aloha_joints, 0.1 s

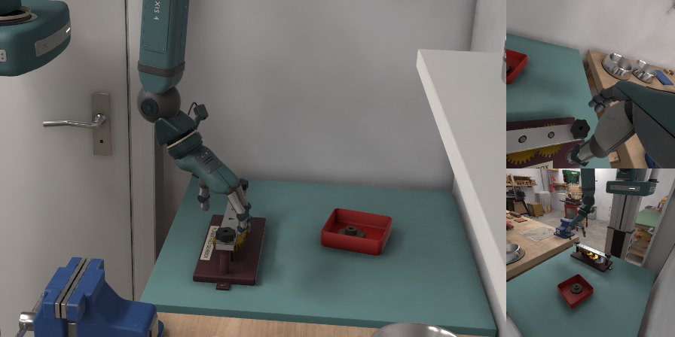R joints 15 60 125 -40 28, 485 -84 134, 9 27 -96, 80 -60 -10, 80, tips 15 -1 124, 21 94 125, 4 94 125. Torso joints 936. Camera 639 -1455 775, -7 93 -37, 100 9 3
[0.262, 1.046, 2.183, -0.690, 0.484, 0.84, 0.015, -0.001, 0.124, 0.021, 0.094, 0.125, 0.004, 0.094, 0.125, 0.936]

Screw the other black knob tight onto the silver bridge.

[0.256, 0.944, 2.281, -0.698, 0.384, 0.84, 0.015, -0.001, 0.124, 0.021, 0.094, 0.125, 0.004, 0.095, 0.125, 0.936]
